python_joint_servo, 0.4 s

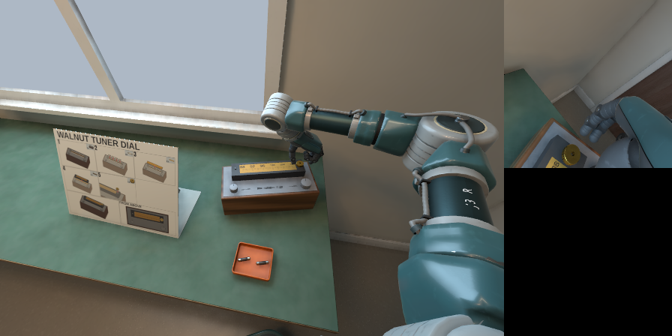R joints 90 49 -96 95 65 -112 139, 541 -302 972, 1 0 -100, -11 -99 0, 41, tips 15 19 125, 24 75 125, 6 75 125, -10 40 64, -22 39 58. Torso joints 710. Base. Camera 132 -24 1432, 66 -17 -73, -26 -97 0
arm.servo_j([1.563, 0.857, -1.684, 1.663, 1.138, -1.956, 2.432])
arm.gripper.move(0.041)
arm.move_thumb(0.015, 0.019, 0.125)
arm.move_index(0.024, 0.075, 0.125)
arm.move_middle(0.006, 0.075, 0.125)
arm.move_ring(-0.010, 0.040, 0.064)
arm.move_little(-0.022, 0.039, 0.058)
torso.move(0.710)
base.move(0.000, 0.000, 0.000)

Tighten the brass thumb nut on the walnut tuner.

arm.servo_j([1.772, 1.065, -1.826, 1.966, 1.134, -1.883, 2.253])
arm.gripper.move(0.050)
arm.move_thumb(0.015, 0.014, 0.125)
arm.move_index(0.024, 0.080, 0.125)
arm.move_middle(0.006, 0.079, 0.125)
arm.move_ring(-0.010, 0.040, 0.065)
arm.move_little(-0.021, 0.039, 0.060)
torso.move(0.709)
